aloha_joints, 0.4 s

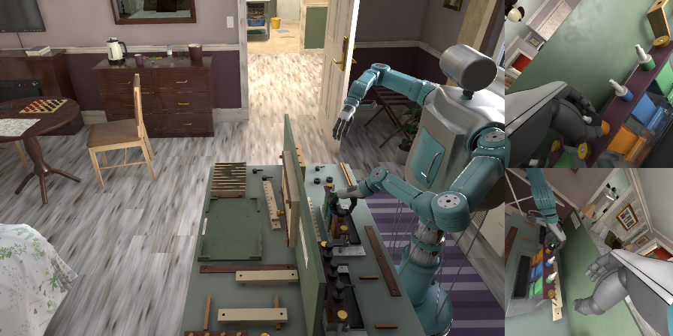R joints 101 65 -94 125 81 -42 17, 437 -153 341, 14 16 -98, 63 74 21, 50, tips 15 14 125, 22 80 125, 4 79 126. L joints 69 45 -90 116 24 -65 70, 481 146 158, 13 3 -99, -96 25 -12, 28, tips 15 -23 124, 21 -66 125, 4 -68 126. Torso joints 419. Base. Camera 819 1215 1050, 1 -84 -54, -100 0 -2
[1.200, 0.790, -1.578, 2.023, 0.425, -1.126, 1.216, 0.30, 0.015, -0.023, 0.124, 0.021, -0.066, 0.125, 0.004, -0.068, 0.126, 1.760, 1.129, -1.646, 2.190, 1.422, -0.737, 0.291, 0.52, 0.015, 0.014, 0.125, 0.022, 0.080, 0.125, 0.004, 0.079, 0.126, 0.419, 0.000, 0.000, 0.000]

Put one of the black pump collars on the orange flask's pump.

[1.187, 0.793, -1.581, 2.024, 0.419, -1.122, 1.219, 0.14, 0.015, -0.033, 0.122, 0.020, -0.061, 0.124, 0.005, -0.063, 0.124, 1.760, 1.129, -1.646, 2.190, 1.422, -0.737, 0.291, 0.52, 0.015, 0.014, 0.124, 0.022, 0.080, 0.125, 0.004, 0.079, 0.125, 0.419, 0.000, 0.000, 0.000]
